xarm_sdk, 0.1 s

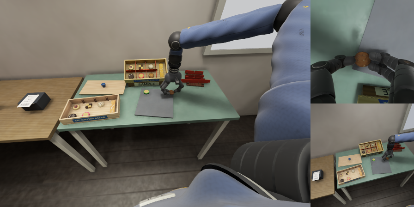R 698 -428 40, 0 0 -100, 26 97 0, 32, tips 0 -28 158, 15 26 160, -15 26 160. Base. Camera 130 -41 631, 63 -29 -72, -42 -91 0
arm.set_servo_cartesian([698.1, -427.6, 40.1, -179.7, -0.1, 165.1])
arm.set_gripper_position(178)
arm.move_thumb(0.0, -28.4, 158.5)
arm.move_index(15.2, 25.9, 159.8)
arm.move_middle(-15.2, 26.2, 159.9)
base.move(0.0, 0.0, 0.0)

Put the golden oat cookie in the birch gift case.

arm.set_servo_cartesian([699.4, -412.8, 83.6, -179.7, -0.3, 165.1])
arm.set_gripper_position(97)
arm.move_thumb(0.0, -24.5, 157.2)
arm.move_index(15.2, 22.9, 158.8)
arm.move_middle(-15.2, 22.3, 158.7)
